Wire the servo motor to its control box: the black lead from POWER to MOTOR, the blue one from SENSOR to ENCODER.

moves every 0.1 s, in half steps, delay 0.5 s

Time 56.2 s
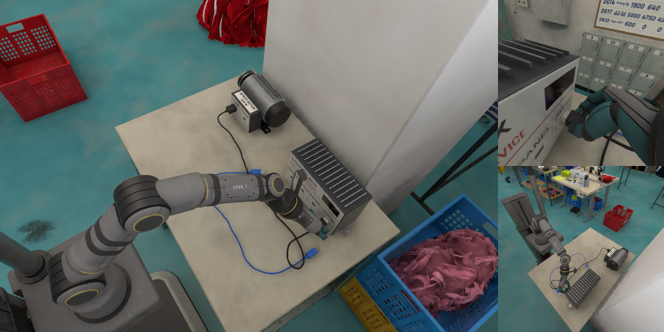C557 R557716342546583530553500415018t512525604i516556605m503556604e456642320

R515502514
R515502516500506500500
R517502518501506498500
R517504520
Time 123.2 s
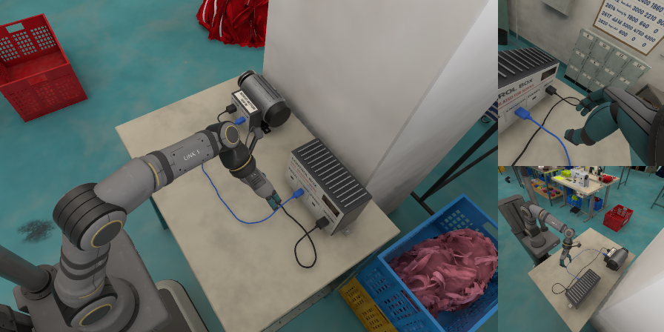C557 R520691351527595517554500416037t512515604i518564605m504564605e441628307

done
